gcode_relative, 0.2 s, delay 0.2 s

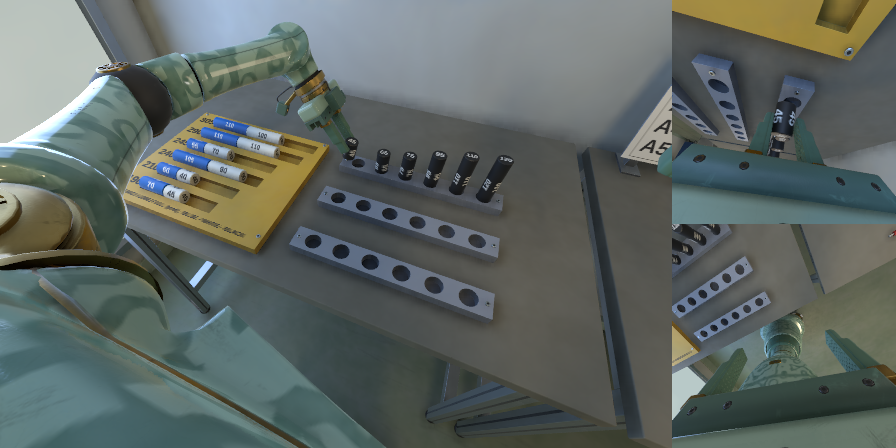R 400 -100 354, 0 0 -100, 0 -100 0, 110. L 584 360 79, 15 -56 -82, 96 26 0, 29. Base. Head 38 52. Camera 144 46 471, 49 38 -79, 61 -79 0

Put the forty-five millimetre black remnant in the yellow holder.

T2 G91 G1 X-17.3 Y10.2 Z2.3 A7.7 B2.1 C0.2 S0.0
